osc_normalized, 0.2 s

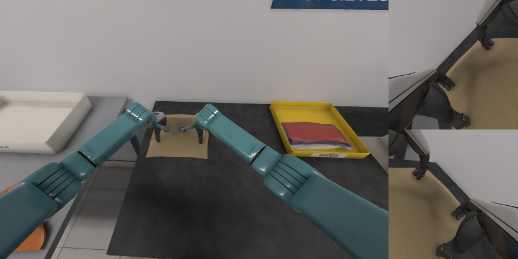R 632 -25 794, 1 0 -100, 100 4 1, 76, tips 15 1 124, 21 92 126, 4 92 125. L 638 148 794, 1 0 -100, -99 12 -1, 76, tips 15 -1 124, 21 -92 125, 4 -93 125. Base. Head 0 48. Camera 149 0 1353, 67 0 -74, 0 -100 0

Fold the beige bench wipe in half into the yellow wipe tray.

[0.000, 0.000, 0.000, 0.000, 0.000, 0.000, -0.51, -0.001, 0.024, 0.000, 0.000, -0.007, -0.006, -0.001, -0.021, -0.001, 0.000, -0.001, -0.007, 0.000, 0.000, 0.000, -0.51, 0.000, -0.019, 0.000, 0.000, 0.014, 0.000, -0.001, 0.019, 0.006, 0.000, 0.000, 0.000, 0.000, 0.000]
